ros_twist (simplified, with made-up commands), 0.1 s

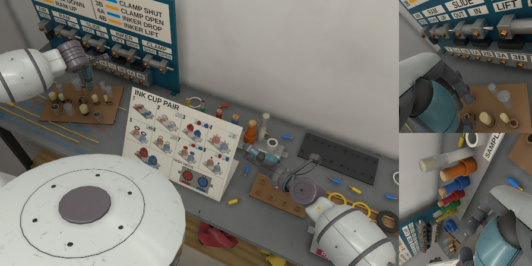R 631 4 190, -2 97 26, 45 24 -86, 11, tips 24 36 133, 26 80 136, 9 55 93. L 588 668 152, 1 -1 -100, -49 -87 0, 24, tips 21 -36 153, 33 -80 154, 9 -80 154. Base. Camera 40 -209 1059, 51 33 -80, 55 -84 1

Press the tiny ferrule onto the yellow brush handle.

right_twist: {linear: {x: 0.000, y: 0.000, z: 0.000}, angular: {x: 0.00, y: 0.00, z: 0.00}}
right_gripper: {position: 0.011}
right_thumb: {thumb_x: 0.000, thumb_y: 0.000, thumb_z: 0.000}
right_index: {index_x: 0.000, index_y: 0.000, index_z: 0.000}
right_middle: {middle_x: 0.000, middle_y: 0.000, middle_z: 0.000}
left_twist: {linear: {x: -0.064, y: 0.153, z: -0.096}, angular: {x: -0.01, y: 0.02, z: 0.36}}
left_gripper: {position: 0.024}
left_thumb: {thumb_x: 0.000, thumb_y: 0.000, thumb_z: 0.000}
left_index: {index_x: 0.000, index_y: 0.000, index_z: 0.000}
left_middle: {middle_x: 0.000, middle_y: 0.000, middle_z: 0.000}
cmd_vel: {linear: {x: 0.000, y: 0.000}, angular: {z: 0.00}}
